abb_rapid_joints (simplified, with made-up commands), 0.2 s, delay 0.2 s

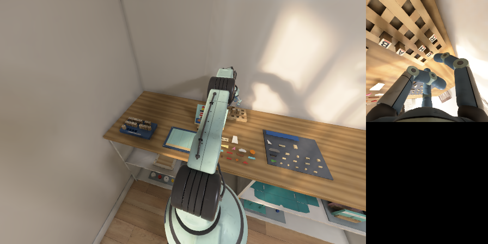R joints 93 68 43 -22 60 74, -148 -736 114, -40 -16 -90, -83 -35 43, 36, tips 0 28 102, 21 12 147, -21 12 146. Torso joints 314. Base. Head -73 46. Camera -8 133 728, 20 -67 -72, -96 -28 0
MoveAbsJ [93.2,68.3,42.7,-21.5,60.3,74.1], v10, fine, tool0;
g_MoveTo 35.8;
Set_thumb [0.0,28.4,102.5];
Set_index [21.4,12.2,146.8];
Set_middle [-21.2,12.4,146.4];
Set_torso [314.4];
Set_base [0.0,0.0,0.0];
Set_head [-73.5,45.9];

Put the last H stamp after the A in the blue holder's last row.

MoveAbsJ [93.1,70.4,43.1,-21.4,57.6,75.0], v150, fine, tool0;
g_MoveTo 35.4;
Set_thumb [0.0,28.4,101.7];
Set_index [21.5,12.4,146.7];
Set_middle [-21.2,12.5,146.4];
Set_head [-73.4,45.8];
